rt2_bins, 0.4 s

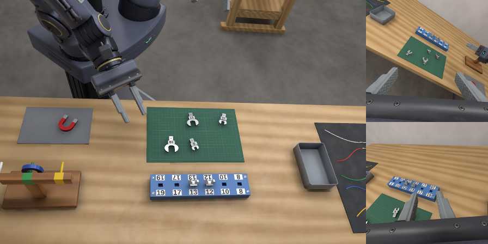R 439 -323 195, 83 -28 -49, -38 -92 -11, 35. L 383 85 275, 52 -65 -56, -55 -75 36, 110. Camera 714 -632 806, -23 50 -83, 80 58 13

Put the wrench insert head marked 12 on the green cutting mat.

0 192 144 89 120 136 83 173 129 128 128 128 128 128 0
